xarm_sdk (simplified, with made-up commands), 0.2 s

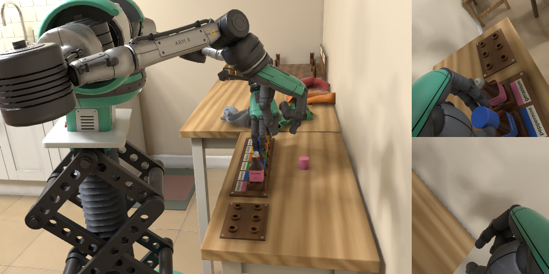R 404 -329 253, 0 1 -100, 100 0 0, 11, tips 15 29 124, 15 65 126, 6 44 74, -10 40 66, -21 39 60. L 414 -42 114, -1 0 -100, 14 99 0, 23, tips 16 -27 124, 23 -65 125, 6 -65 125, -10 -41 62, -22 -40 56. Camera 199 -1050 524, 7 93 -35, 99 -10 -7
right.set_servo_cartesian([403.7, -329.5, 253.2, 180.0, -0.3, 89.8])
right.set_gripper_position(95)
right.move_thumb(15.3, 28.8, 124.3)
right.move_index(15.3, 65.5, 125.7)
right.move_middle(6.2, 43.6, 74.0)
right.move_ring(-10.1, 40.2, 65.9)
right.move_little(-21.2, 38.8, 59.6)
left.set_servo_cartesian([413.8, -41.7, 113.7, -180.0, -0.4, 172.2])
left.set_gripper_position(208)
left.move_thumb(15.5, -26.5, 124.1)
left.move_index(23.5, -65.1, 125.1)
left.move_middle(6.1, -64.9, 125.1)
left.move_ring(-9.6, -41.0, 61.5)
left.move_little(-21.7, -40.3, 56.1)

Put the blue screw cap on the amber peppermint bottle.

right.set_servo_cartesian([403.9, -329.6, 253.1, 180.0, -0.4, 89.8])
right.set_gripper_position(90)
right.move_thumb(15.2, 28.9, 124.3)
right.move_index(14.7, 65.2, 124.9)
right.move_middle(6.1, 43.7, 74.1)
right.move_ring(-10.1, 40.2, 66.1)
right.move_little(-20.8, 38.8, 59.6)
left.set_servo_cartesian([413.9, -42.0, 113.5, -180.0, -0.4, 151.2])
left.set_gripper_position(76)
left.move_thumb(14.6, -30.1, 124.1)
left.move_index(23.8, -63.5, 125.1)
left.move_middle(6.2, -63.2, 125.2)
left.move_little(-21.5, -40.3, 56.2)
